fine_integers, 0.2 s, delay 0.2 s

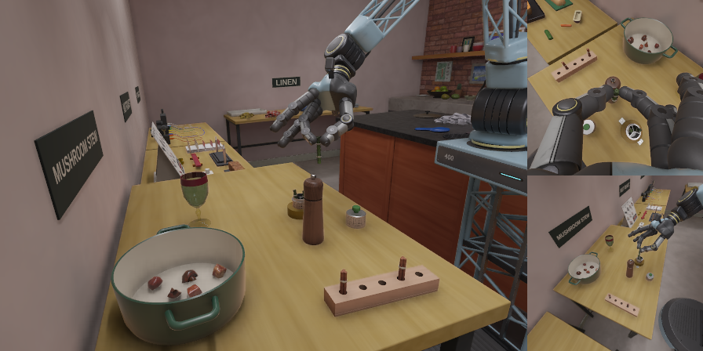R 683 91 235, 49 59 -64, 77 -63 1, 7, tips 0 -14 176, 30 102 173, 0 16 178, -30 101 174. Camera 960 740 384, -20 -93 -32, -97 23 -5
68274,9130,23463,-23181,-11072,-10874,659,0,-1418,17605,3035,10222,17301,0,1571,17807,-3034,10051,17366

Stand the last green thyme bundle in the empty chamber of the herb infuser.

68765,600,19003,-22270,-12139,-10417,0,0,-923,17436,3034,10174,17327,0,741,17524,-3034,10058,17367
